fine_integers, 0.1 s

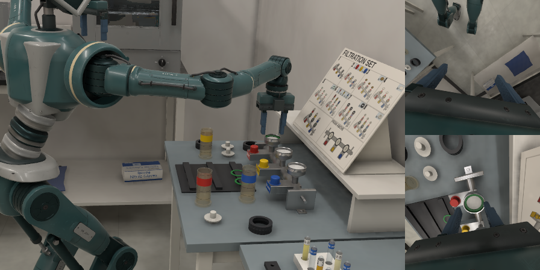R 538 -462 887, 0 0 -100, 79 -61 0, 51. L 309 185 1119, 0 0 -100, 0 100 0, 110. Base. Camera -724 -1324 1391, 69 64 -33, 69 -72 5
53767,-46227,88694,28192,13830,-40,5052,30872,18457,111949,-2,-31412,-3,11000,0,0,0

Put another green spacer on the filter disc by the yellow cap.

50286,-45986,89494,28204,13828,-30,5352,30845,18456,111967,-3,-31417,-4,11000,-16,12,-2
